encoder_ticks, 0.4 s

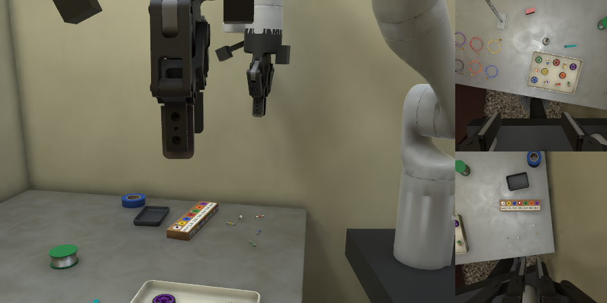R joints -141 -41 -71 107 -40 88 -122, 362 -454 262, 4 -1 -100, -31 -95 0, 14. L joints 35 22 3 75 -1 83 148, 454 72 307, 0 0 -100, 0 -100 0, 85. Camera 415 404 368, 1 -97 -23, -100 -1 0
442,1581,1242,3264,1591,3051,664,14,2442,2298,2077,2904,2036,2988,3732,85

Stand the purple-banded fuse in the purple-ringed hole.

422,1542,1218,3275,1543,3038,615,14,2346,2237,2087,2993,2037,2963,3837,85
